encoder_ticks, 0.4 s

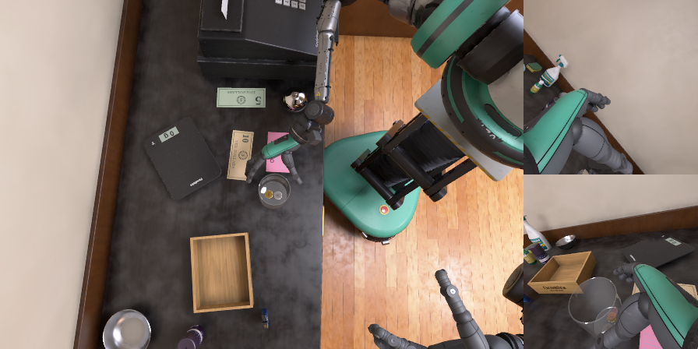R joints -5 66 -24 126 -3 -45 134, 470 -244 106, 55 54 -63, 70 -71 -1, 96, tips 15 -24 117, 21 115 119, 4 115 121, -13 116 117, -28 113 96. L joints 46 23 -7 112 74 -65 74, 498 59 517, -4 -100 -5, -100 4 1, 96, tips 15 12 123, 21 -106 124, 4 -106 125, -13 -107 122, -28 -104 102. Torso joints 354. Camera 586 -147 1005, -11 -14 -98, -74 67 -1
1996,2801,1771,3482,2019,1531,3573,96,15,-24,117,21,115,119,4,115,121,-13,116,117,-28,113,96,2568,2308,1969,3322,2891,1309,2889,96,15,12,123,21,-106,124,4,-106,125,-13,-107,122,-28,-104,102,354

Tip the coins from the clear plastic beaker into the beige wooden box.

2049,2711,1720,3425,1987,1527,3526,96,15,-15,122,21,95,126,4,96,126,-13,97,122,-27,98,106,2568,2307,1969,3323,2891,1310,2888,96,15,12,123,21,-106,124,4,-106,125,-13,-107,122,-28,-104,102,354
